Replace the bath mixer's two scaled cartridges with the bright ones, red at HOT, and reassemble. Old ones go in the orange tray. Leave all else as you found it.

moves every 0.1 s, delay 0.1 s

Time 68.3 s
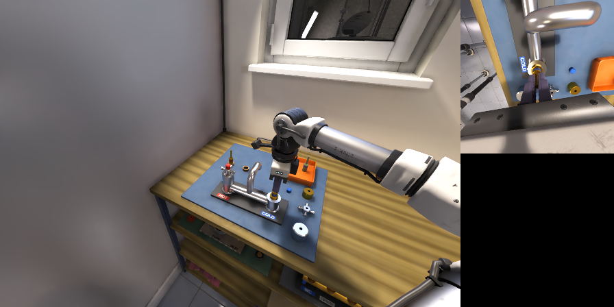C535 R538609352500600500535500594007e586553276

R501509500
R501503500
R501502500
hold
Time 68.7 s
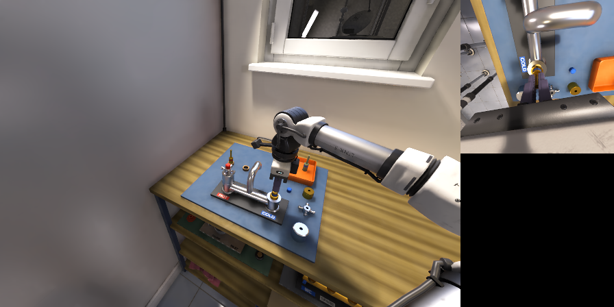C535 R538608351500600500535500594007e586553275

hold
R501501500500500500527
hold
hold
hold
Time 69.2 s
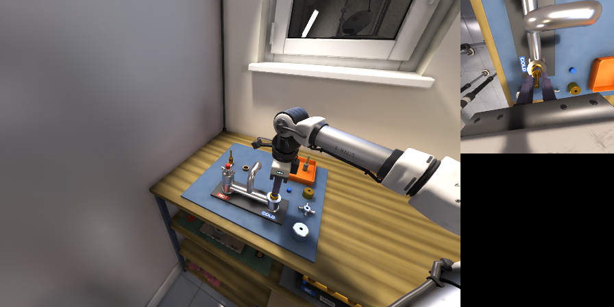C535 R538608351500600500535500594034e586553275

hold
hold
R500495500500499500500
R499487500500498500500
R499478501500497500500
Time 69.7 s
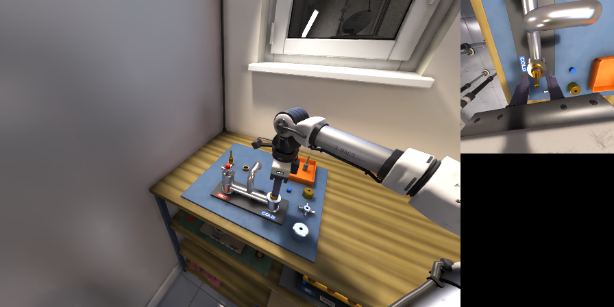C535 R538606351500600500533500594034e585552274

R498472501500496500500
R491472504500495500500
R480478510500495500500e489492519
R468485517499495500500e485494530
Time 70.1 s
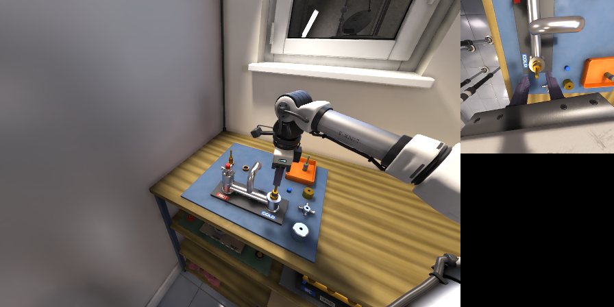C535 R534595353500600500527500596034e582547278

R460493521499495500500e481494536
R456497522500495500500e478494538
R455501523501495500500e476497538
R456503523500495500500e475502538
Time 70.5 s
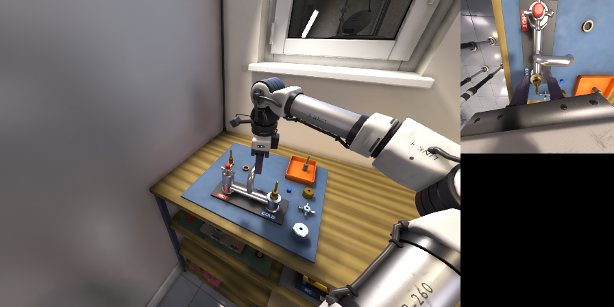C535 R517593363500600499520501598034e573546294

R457504523500495500500e476513541
R462503519500496500500e479515535
R472504514501496500500
R484503508
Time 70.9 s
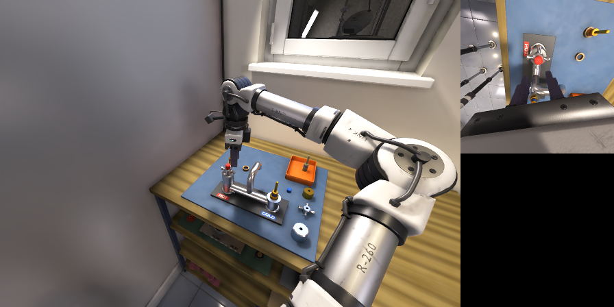C535 R502594370501600499514501599034e564550308

R493502504
hold
hold
hold
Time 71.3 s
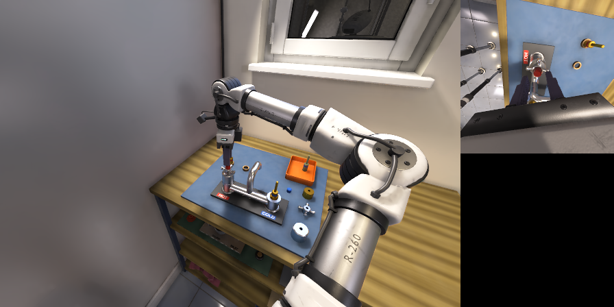C535 R499595372501600500513500599034e562550309

R501504500
R501509500
R501514500
R500515500
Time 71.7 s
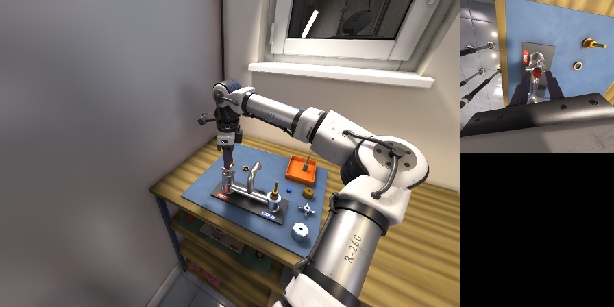C535 R499598372501600500513500599034e563551309

R500512500
R500508500
R500504500
hold
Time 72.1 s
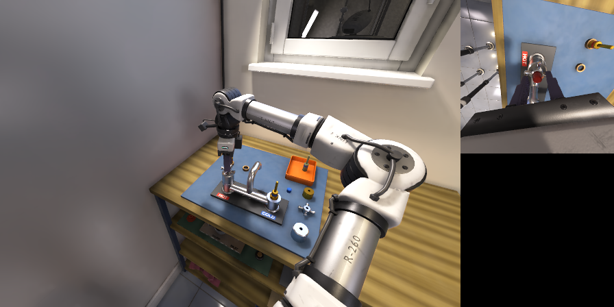C535 R500602372501600500513500599034e564553309

hold
R500500500500500500466
R500500501
R499500501
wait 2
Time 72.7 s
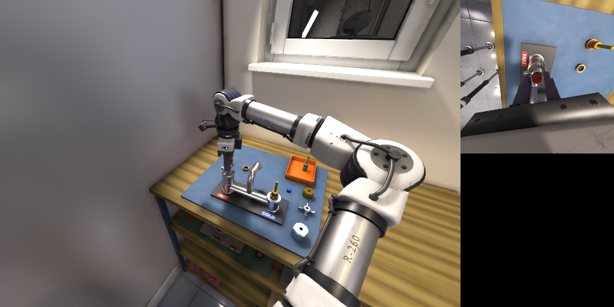C535 R499602372501600500513500599017e564553310

hold
hold
R500495500
R500489500
R501482501
